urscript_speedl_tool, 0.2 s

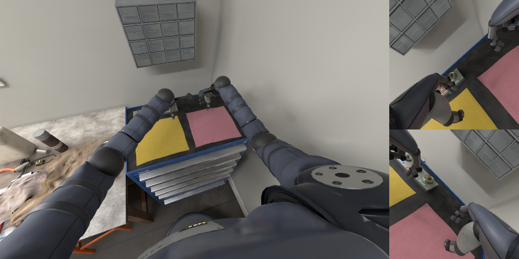R 60 539 608, 0 100 0, -49 0 87, 48, tips 15 15 124, 24 78 125, 6 78 125, -10 40 66, -22 39 60. L -125 538 539, 0 100 0, 21 0 -98, 48, tips 15 -15 124, 24 -78 125, 6 -78 125, -10 -40 66, -21 -40 59. Base. Head -20 52. Camera 1576, 0 79 62, 100 0 0

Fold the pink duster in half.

speedl(in_tool([0.000, 0.000, 0.000, 0.00, 0.00, 0.00]), a=5) # right
rq_move(128) # right
set_thumb([0.000, 0.000, 0.000]) # right
set_index([0.000, 0.000, 0.000]) # right
set_middle([0.000, 0.000, 0.000]) # right
set_ring([0.000, 0.000, 0.000]) # right
set_little([0.000, 0.000, 0.000]) # right
speedl(in_tool([0.000, 0.000, 0.000, 0.00, 0.00, 0.00]), a=5) # left
rq_move(127) # left
set_thumb([0.000, 0.000, 0.000]) # left
set_index([0.000, 0.000, 0.000]) # left
set_middle([0.000, 0.000, 0.000]) # left
set_ring([0.000, 0.000, 0.000]) # left
set_little([0.000, 0.000, 0.000]) # left
set_base([-0.090, 0.004, -0.47])
set_head([0.00, 0.00])
